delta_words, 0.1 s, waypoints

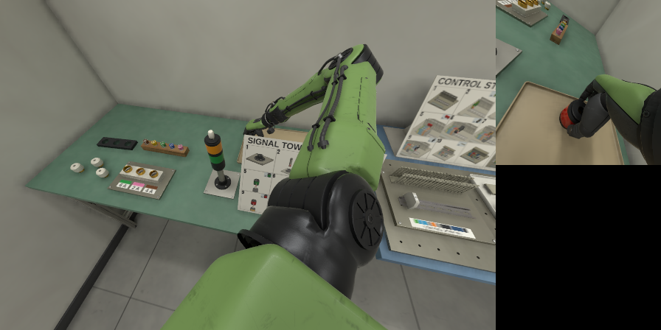R 26 587 575, 0 100 0, -89 0 46, 33, tips 15 13 124, 15 79 125, 6 44 74, -10 40 66. Base. Head -52 54. Camera 632, 0 81 59, 100 0 0

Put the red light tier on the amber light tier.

R down 1 tipnear 1 close 18t501510500i501489499m500500498r500501499 B500500499 E501500
